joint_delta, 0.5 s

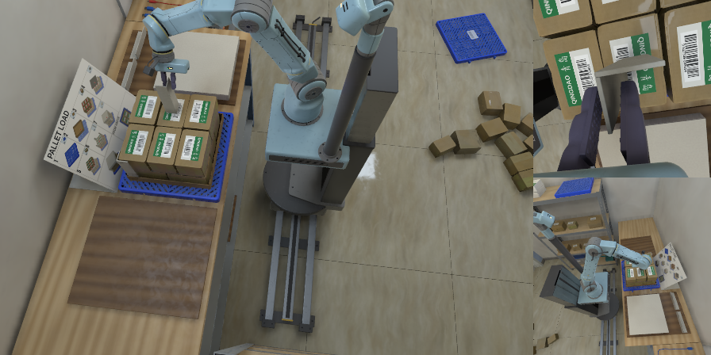R joints -28 23 -33 103 22 79 43, 527 115 336, -1 47 -88, 100 1 0, 17. Torso joints 592. Base. Camera 106 856 1391, 4 -39 -92, -99 -12 0

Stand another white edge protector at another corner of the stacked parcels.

R332508399445260481715500 B500500500
